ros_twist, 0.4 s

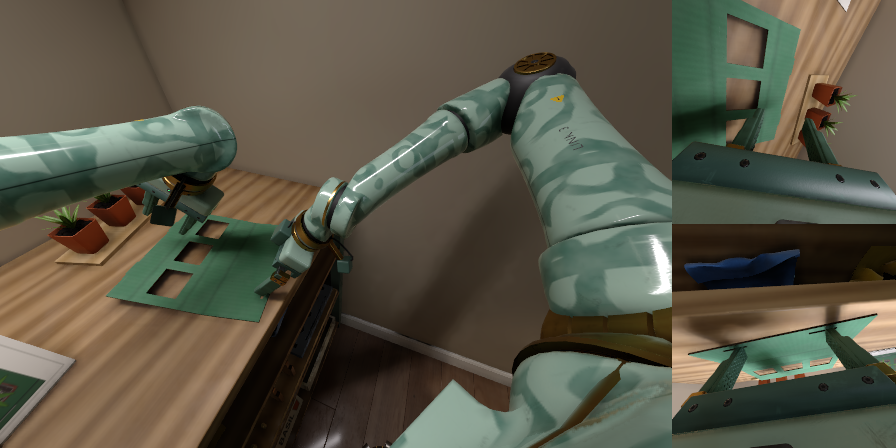R 503 -99 16, 43 49 -76, -75 66 0, 110. L 633 35 110, 44 50 -75, 49 56 67, 54. Base. Camera 197 -49 382, 62 -41 -67, -56 -83 0

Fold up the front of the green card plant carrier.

right_twist: {linear: {x: 0.000, y: -0.001, z: -0.009}, angular: {x: -0.01, y: 0.01, z: 0.00}}
right_gripper: {position: 0.110}
left_twist: {linear: {x: 0.001, y: 0.017, z: -0.005}, angular: {x: -0.12, y: 0.11, z: 0.00}}
left_gripper: {position: 0.051}
cmd_vel: {linear: {x: 0.000, y: 0.000}, angular: {z: 0.000}}
